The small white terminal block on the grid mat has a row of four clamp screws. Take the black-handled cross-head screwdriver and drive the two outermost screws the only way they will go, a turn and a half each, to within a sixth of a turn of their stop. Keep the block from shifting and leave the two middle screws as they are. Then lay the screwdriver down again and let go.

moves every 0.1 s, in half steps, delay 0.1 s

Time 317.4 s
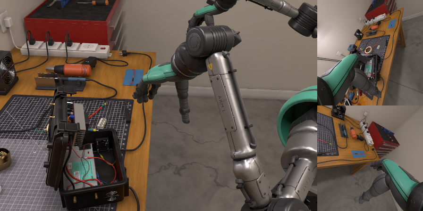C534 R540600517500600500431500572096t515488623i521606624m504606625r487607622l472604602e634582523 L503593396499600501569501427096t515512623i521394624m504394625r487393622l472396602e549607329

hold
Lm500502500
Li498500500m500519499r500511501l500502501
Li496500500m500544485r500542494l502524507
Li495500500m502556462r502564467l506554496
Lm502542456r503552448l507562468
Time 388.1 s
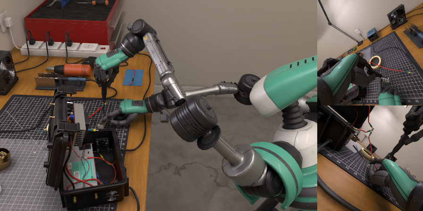C534 R466669471448586496415448494000t533578594i529609621m505540564r490537559l478537555e590646506 L456624474487599499596513525002t518464624i517437626m507455563r490457556l478458551e523611409

L501502502
hold
Ri499492503
hold
hold
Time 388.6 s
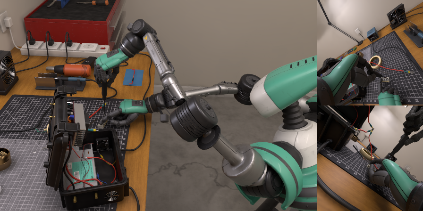C534 R466669471449586496415448494000t533578594i529610621m505540564r490537559l478537555e590646506 L457625474487599498596513524002t518464624i517437626m507455563r490457556l478458551e523611410

L498500501496500500500e492510508
L496500502490500498500e488516518
L496504502
L500504500
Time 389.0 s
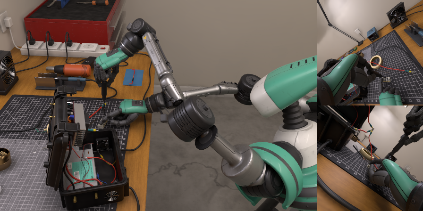C534 R466669471449586496415448494000t533578594i529610622m505540564r490537559l478537555e590646506 L456625474489599494596513524002t518464624i517437626m507455563r490457556l478458551e521613412

L502506499
L500508500
L498510501
L498512501
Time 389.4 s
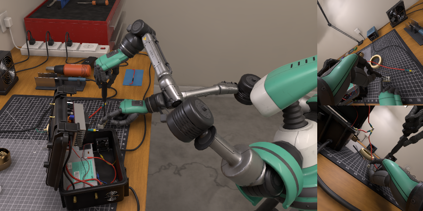C534 R466669470448586496415448494000t533578594i529610622m505540564r490537559l478537555e590646506 L456627474488599494596513524002t518464624i517437626m507455563r490457556l478458551e521614411

hold
Ri499493502
hold
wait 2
L500504500500506500500
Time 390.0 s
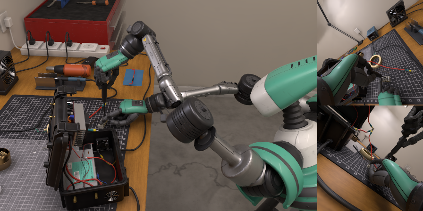C534 R466669470449586496415448494000t533578594i529610621m505540564r490537559l478537555e590646506 L456627474488599494596513524002t518463624i517437626m507455563r490457556l478458551e521614411

L500506500496540502500
L500506500492578501500
L501506497490600502500t500482493i502520492
L501504497491606504500
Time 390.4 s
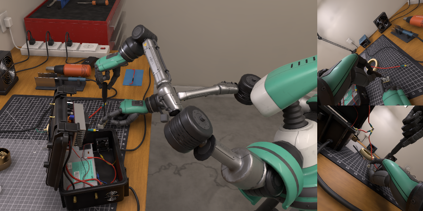C534 R466669470449586496415448494000t533578594i528610621m505540564r490537559l478537555e590646506 L456627474485599495597514480002t518463624i517437626m507455563r490457556l478458551e518617399

L502504499491608504500
L499506498491608504500
L499506498491608504500
L498504496493606503500
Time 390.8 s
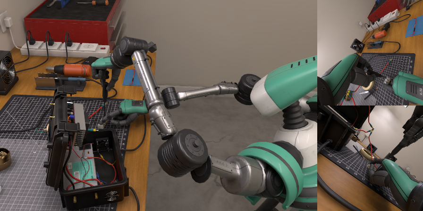C534 R466669470449586497415448494000t533578594i529610621m505540564r490537559l478537555e590646506 L457627474480598502557513419002t517464624i517438625m507455563r490457556l478458551e515625389

L497504497493606503500
L496506500493600503500
L496506502494566502500
L498506501498528501500
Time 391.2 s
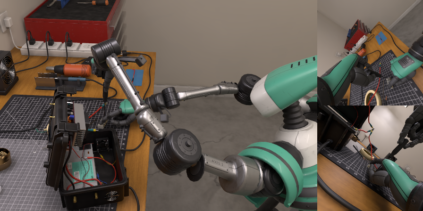C534 R466669470449586496415448494000t533578594i529610621m505540564r490537559l478537555e590646506 L456627474481598509497509400002t517464624i517438625m507455563r490457556l478458551e512626397

hold
L497506499500502500500
hold
Ri500492503
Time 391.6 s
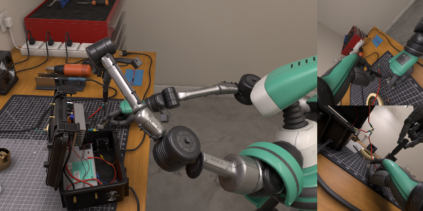C534 R466669470449586496415448494000t533578594i529610621m505540564r490537559l478537555e590646506 L456627474481598510494509401002t517464624i517438625m507455563r490457556l478458551e512627397

hold
hold
L498490501501486497500t501483494i501519493
L501476502501470497500
R499502498 L503476501504444498500t501484495i502518494
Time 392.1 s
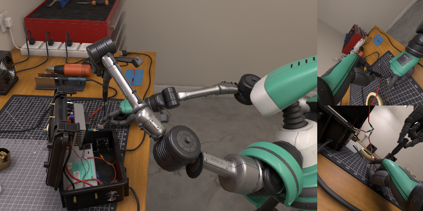C534 R466669471448586496415448494000t533578594i529610622m505540564r490537559l478537555e590646506 L456626474481598508504509401002t517464624i515438625m507455563r490457556l478458551e513625397

R499500498i499492502 L503488501506424498500i503517494
R497496497 L500496500507414497500t501484494
R497494497 L499498503509412496500i503516494
R498486496i500496501 L500496504510412498500e515476505
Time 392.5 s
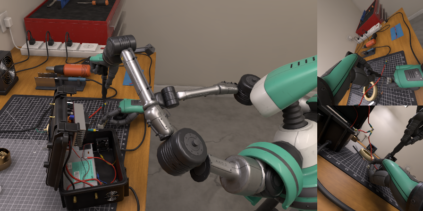C534 R465668470449586497414449494000t533578594i528606622m505540564r490537559l478537555e590646505 L456624474480598502557513419003t517464624i515438625m507455563r490457556l478458551e516622390

R504478498i500496501 L499496503507410497500
R521470504i500501500 L498496501507410497500
R544462512i500506499 L501494502507416497500
R567456515i501507498 L506490508511442495500
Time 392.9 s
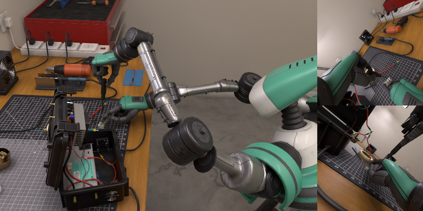C534 R469662471449586497414449494000t533578594i528605623m505540564r490537559l478537555e592642509 L456623474483599497593515467003t517464624i516438625m507455563r490457556l478458551e520615397

R581454518 L508488514513470495500
R587454526 L510490519519484494500
R588456534499498498500 L512492523524484494500
R587458546 L516496528526484494500
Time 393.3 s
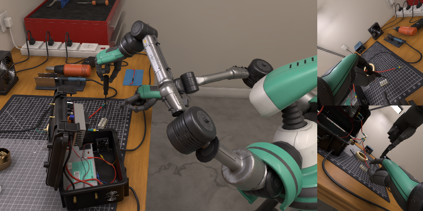C534 R486653476449586497414449494000t533578594i529610621m505540564r490537559l478537555e604635524 L458621478487599507598514486003t517464624i516438625m507455563r490457556l478458551e521613400

R585458551 L519500529526484494500
R583460552 L519504529526484494500
R582460550 L519508529526484494500
R577462548 L521512528525484492500
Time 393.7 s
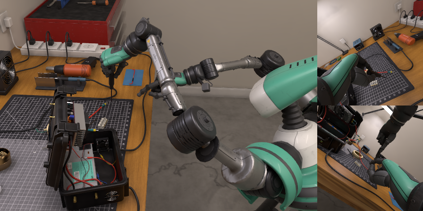C534 R503645486449586497414449493000t533578594i529610621m505540564r490537559l478537555e619632536 L462621485490597524599511500003t517464624i516438625m507455563r490457556l478458551e521614400

R569466545 L522514527525484492500
R557472537 L522522527526484494500
R545476529 L522532526526484494500
R526486515 L517540519521486493500
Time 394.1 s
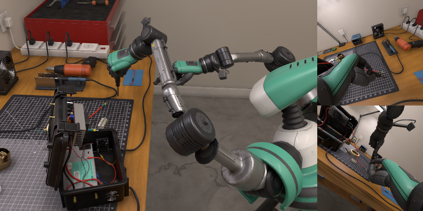C534 R515639494449586496414449493000t533578594i529610621m505540564r490537559l478537555e630632542 L467626491491591540599505513003t517464624i516438625m507455563r490457556l478458551e520615399

R510494504 L512542512517488495500
L509538507514492496500e487520484
L509534501507494497500
L507530486497498497500
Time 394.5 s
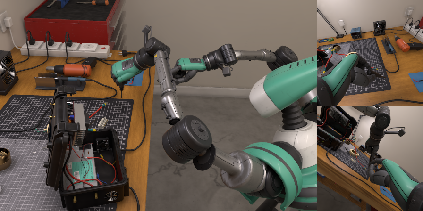C534 R516638495450586496414450493000t533578594i529610621m505540564r490537559l478537555e631632542 L469634493490587548598500519003t517464624i516438625m507455563r490457556l478458551e518618396

L508530473485500495500
L509530464479500496500t500484494
R500500500 L509534459476500495500
L508542462474500494500
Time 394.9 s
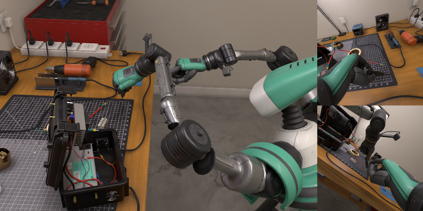C534 R516638495450586496414450493000t533578594i529610621m505540564r490537559l478537555e631632542 L470641487493593537598500520003t517464624i516438625m507455563r490457556l478458551e517619393

L507546465471500493500
L507550471470500495500
L505550476472500495500
L504548483474500496500
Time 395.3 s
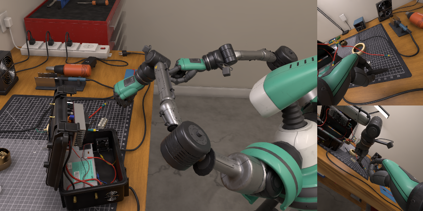C534 R516638495450586496414450493000t533578594i529610621m505540564r490537559l478537555e631632542 L472651480497598518598500520003t516464624i516438625m507455563r490457556l478458551e517620394

L502544488476500495500
L502538495481500495500
L501530497485500495500
L502522499488500498500
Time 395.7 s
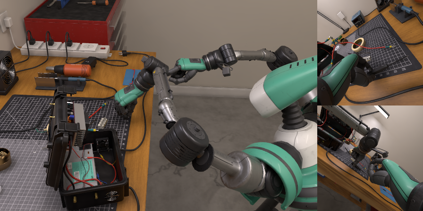C534 R516638495450586496414450493000t533578594i529610621m505540564r490537559l478537555e631632542 L472659478500600504598499520003t516464624i516438625m507455563r490457556l478458551e517620397

L502516499491500499500
hold
L500504500497500499500
hold
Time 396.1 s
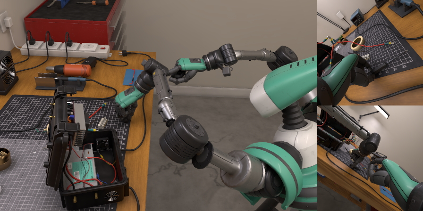C534 R516638495450586496414450493000t533578594i529610621m505540564r490537559l478537555e631632542 L472661477500600500598500520003t516464624i516438625m507455563r490457556l478458551e517619399

hold
Lt501492498i501508498
Lt501500500i500501500
Lt500501500i500499500
Lt500501500i500498500
Lt500502500i500498500
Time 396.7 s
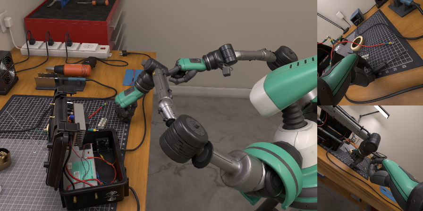C534 R516638495450586496414450493000t533578594i529610621m505540564r490537559l478537555e631632542 L472661477500600500598500520005t516466624i516436625m507455563r490457556l478458551e516619399

Lt500503500i500498500
Lt500509500i500494500m500501504r500500503l500501501
Lt499508500m500502507r500501504l501502505
Li499497500m500502507r500502507l500501504
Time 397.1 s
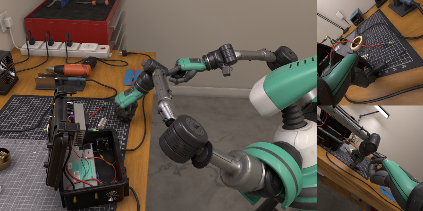C534 R516638495450586496414450493000t533578594i529610621m505540564r490537559l478537555e631632542 L472662478500600500598500520012t516471624i516432625m507455565r490458557l478459552e516619399

Lm499500506l500501503
Lm499500505r500499503l500500502
Lt500501500i500501500m500500502r500500502
L500486500m500500502r500500502l501500502
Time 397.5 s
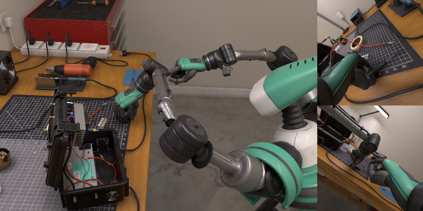C534 R516638495450586496414450493000t533578594i529610621m505540564r490537559l478537555e631632542 L472662478500600500598500520017t515475624i515430625m506457573r490459563l478460556e516619399

L500464500r500501502
L500440500l501500502
L500422500
L501416502r500500501
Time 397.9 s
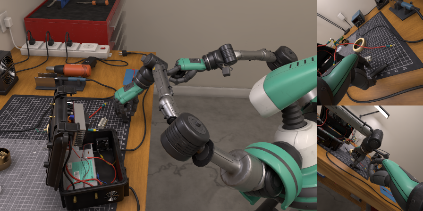C534 R516638495450586496414450493000t533578594i529610621m505540564r490537559l478537555e631632542 L472653477501600500598500520017t515476624i515430625m506457574r490460565l479460558e519616401

L500420500l500501501e512482519
L500432500
L500442500
L500460500
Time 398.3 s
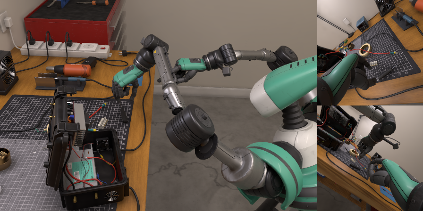C534 R516638495450586496414450493000t533578594i529610621m505540564r490537559l478537555e631632542 L472638478501600500598499520017t515476624i515430625m506457574r490460566l478461559e521613404

L500480500
hold
hold
hold
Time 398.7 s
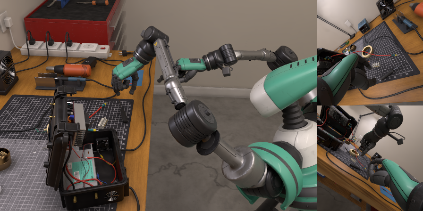C534 R516638495450586496414450493000t533578594i529610621m505540564r490537559l478537555e631632542 L472634478501600500598499520017t515476624i515430625m506457574r490460566l478461560e522612405

L502498499
hold
hold
hold
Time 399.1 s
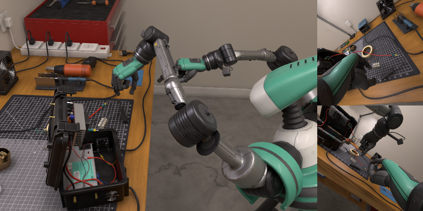C534 R516638495450586496414450493000t533578594i529610621m505540564r490537559l478537555e631632542 L472634478501600500598500520017t515476624i515430625m506457574r490460566l478461560e522612405

hold
hold
hold
hold
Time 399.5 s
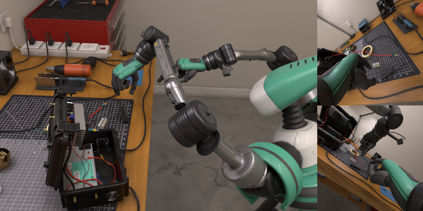C534 R516638495450586496414450493000t533578594i529610621m505540564r490537559l478537555e631632542 L472634478501600500598500520017t515476624i515430625m506457574r490460566l478461560e522612405

done
